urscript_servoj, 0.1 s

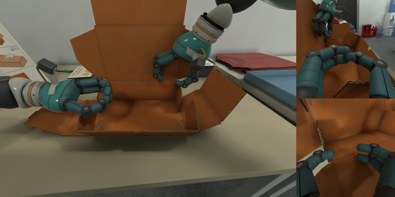R joints 72 50 -64 99 73 -60 -26, 524 -60 92, 25 40 -88, -3 91 41, 43, tips 0 -30 129, 12 30 131, -12 29 131. L joints 33 47 -36 88 143 -57 -17, 428 85 101, 2 -100 -6, -99 -1 -14, 0, tips 0 4 126, 12 0 129, -12 0 128. Torso joints 471. Base. Head 0 35. Camera 194 0 259, 82 0 -57, 0 -100 0
servoj([1.2648, 0.8644, -1.1105, 1.7252, 1.2760, -1.0458, -0.4453]) # right
rq_move(169) # right
set_thumb([0.000, -0.030, 0.129]) # right
set_index([0.012, 0.030, 0.131]) # right
set_middle([-0.012, 0.029, 0.131]) # right
servoj([0.5709, 0.8283, -0.6302, 1.5347, 2.4910, -1.0006, -0.2957]) # left
rq_move(255) # left
set_thumb([0.000, 0.004, 0.126]) # left
set_index([0.012, 0.000, 0.129]) # left
set_middle([-0.012, 0.000, 0.128]) # left
set_torso([0.471])
set_base([0.000, 0.000, 0.0000])
set_head([0.0009, 0.6091])

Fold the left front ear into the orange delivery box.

servoj([1.2392, 0.8613, -1.1106, 1.7102, 1.2845, -1.0151, -0.4654]) # right
rq_move(154) # right
set_thumb([0.000, -0.038, 0.133]) # right
set_middle([-0.012, 0.030, 0.131]) # right
servoj([0.6233, 0.7935, -0.6307, 1.4422, 2.4897, -1.0506, -0.3047]) # left
set_thumb([0.000, 0.003, 0.126]) # left
set_index([0.012, 0.000, 0.128]) # left
set_torso([0.470])
set_base([0.000, 0.000, 0.0002])
